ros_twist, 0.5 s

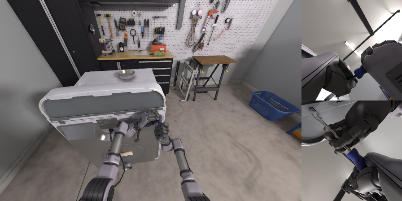R 561 -90 962, -5 -41 91, -1 91 41, 0, tips 19 62 109, 22 41 65, 5 38 65, -11 34 61, -27 38 54. L 638 -58 904, 18 -98 -3, -1 3 -100, 0, tips 14 -46 122, 21 -50 125, 5 -47 124, -11 -48 122, -30 -56 109. Base. Head 0 40. Camera 243 -1 1385, 76 0 -64, 0 -100 0

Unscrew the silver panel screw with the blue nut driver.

right_twist: {linear: {x: -0.008, y: 0.056, z: 0.011}, angular: {x: -0.81, y: -0.12, z: 0.00}}
right_gripper: {position: 0.000}
right_thumb: {thumb_x: 0.000, thumb_y: 0.000, thumb_z: 0.000}
right_index: {index_x: 0.000, index_y: 0.000, index_z: 0.000}
right_middle: {middle_x: 0.000, middle_y: 0.000, middle_z: 0.000}
right_ring: {ring_x: 0.000, ring_y: 0.000, ring_z: 0.000}
right_little: {little_x: 0.000, little_y: 0.000, little_z: 0.000}
left_twist: {linear: {x: 0.000, y: 0.000, z: 0.000}, angular: {x: 0.00, y: 0.00, z: 0.00}}
left_gripper: {position: 0.000}
left_thumb: {thumb_x: 0.000, thumb_y: 0.000, thumb_z: 0.000}
left_index: {index_x: 0.000, index_y: 0.000, index_z: 0.000}
left_middle: {middle_x: 0.000, middle_y: 0.000, middle_z: 0.000}
left_ring: {ring_x: 0.000, ring_y: 0.000, ring_z: 0.000}
left_little: {little_x: 0.000, little_y: 0.000, little_z: 0.000}
cmd_vel: {linear: {x: 0.000, y: 0.000}, angular: {z: 0.000}}
head: {pan: 0.00, tilt: 0.00}
